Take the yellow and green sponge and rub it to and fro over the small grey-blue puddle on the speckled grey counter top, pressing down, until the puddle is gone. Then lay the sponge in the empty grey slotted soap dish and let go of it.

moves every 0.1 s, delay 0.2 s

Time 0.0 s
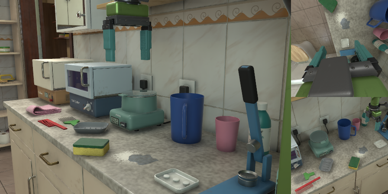C510 R490505423500600500580500561094e555449380

hold
R500501500
R498505503501498499500
R494513506502495497500
R491522510503492496500e489508513
R488530514503489496500e487511519
R485536517504487496500e485515523
R482542518504484496500e483519526
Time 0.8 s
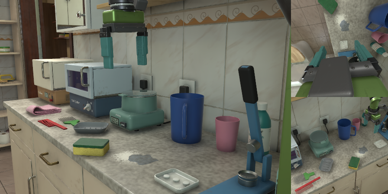C510 R487512426504600503574495567094e551453385

R480545519502482497500e484522530
R478547518501481500500e487526534
R477547517500481503500e492528536
R476544516499482506500e495529536
R475538516499483508500e499530535
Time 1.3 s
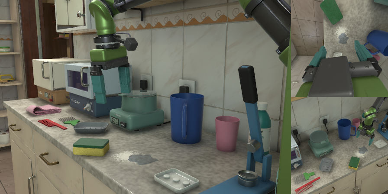C510 R476538436506599509546489588094e543466402

R476532515499485510500e503530533
R478526514499488511500e506528530
R480519513499491511500e508525526
R484513512499493511500e508522521
R488508511499495509500e508517516
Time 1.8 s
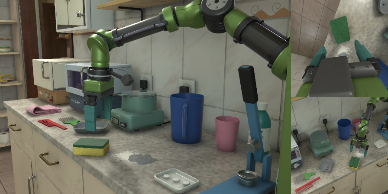C510 R463554444487599506523497597094e544481418

R492504508499497506500e506512511
R496502505500499504500
hold
R500500500
hold
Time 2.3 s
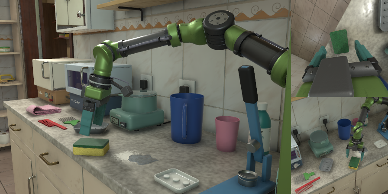C510 R460557448476597504518500598094e547487424

hold
R500508500
R499517500
R499524500
R499525500
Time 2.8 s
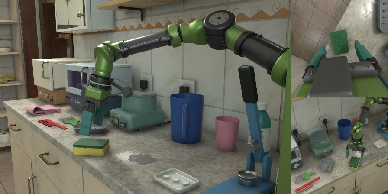C510 R460560448476597505519500598094e546488424

R500522500
R500517500
R500509500
hold
hold
